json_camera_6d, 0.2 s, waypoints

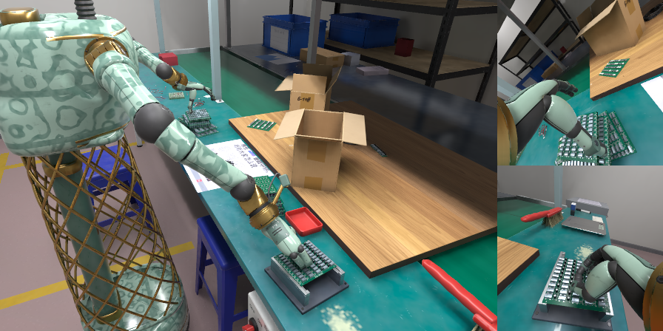R 121 195 704, 54 63 55, 28 48 -83, 0, tips 15 33 90, 16 44 91, 5 36 58. L -177 -231 1302, 23 81 54, -69 52 -50, 81, tips 12 18 99, 18 -97 100, 4 -98 101. Camera 569, 0 -86 -50
{"right": {"position": [0.121, 0.195, 0.704], "rotation": [0.791, -0.606, -0.083, 0.281, 0.481, -0.831], "gripper": 0.000, "thumb": [0.015, 0.033, 0.090], "index": [0.016, 0.044, 0.091], "middle": [0.005, 0.036, 0.058]}, "left": {"position": [-0.177, -0.231, 1.302], "rotation": [0.689, 0.255, -0.678, -0.688, 0.523, -0.503], "gripper": 0.081, "thumb": [0.012, 0.018, 0.099], "index": [0.018, -0.097, 0.100], "middle": [0.004, -0.098, 0.101]}}

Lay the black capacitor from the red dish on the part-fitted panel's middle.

{"right": {"position": [0.121, 0.195, 0.704], "rotation": [0.791, -0.607, -0.083, 0.281, 0.480, -0.831], "gripper": 0.000, "thumb": [0.015, 0.030, 0.090], "index": [0.016, 0.047, 0.092], "middle": [0.005, 0.036, 0.059]}, "left": {"position": [-0.177, -0.231, 1.302], "rotation": [0.689, 0.255, -0.678, -0.688, 0.523, -0.503], "gripper": 0.081, "thumb": [0.012, 0.018, 0.099], "index": [0.018, -0.097, 0.100], "middle": [0.004, -0.098, 0.101]}}
